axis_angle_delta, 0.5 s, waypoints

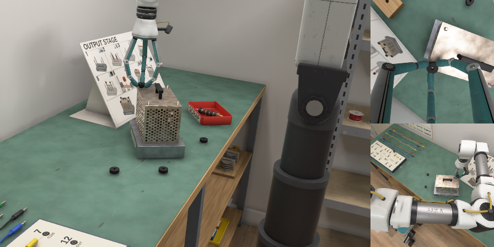R 528 -315 175, 1 0 -100, -34 94 0, 19, tips 0 -15 199, 14 7 198, -16 5 199. Base. Camera 8 906 560, 27 -89 -36, -94 -32 9

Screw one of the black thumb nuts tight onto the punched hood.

position: -0.2 0.1 0.0; rotation: 0.00 0.00 -1.00 63.3; gripper: 0.4; thumb: 0.0 1.0 -0.3; index: -1.2 -0.7 -0.4; middle: 1.3 -0.5 -0.4
base: 0.0 0.0 0.0
